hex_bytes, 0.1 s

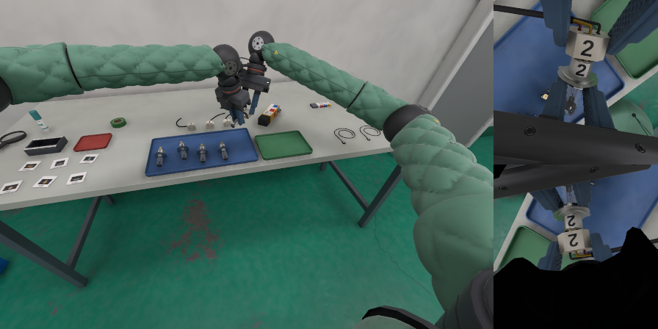R 1 356 687, -23 91 -33, -81 1 59, 34. L -31 375 646, 15 97 18, 77 0 -64, 19. Camera 502, 0 68 74, 100 0 0

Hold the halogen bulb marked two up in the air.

7F97F480179484F87CC6F7FE7FD7FF803807805FFF
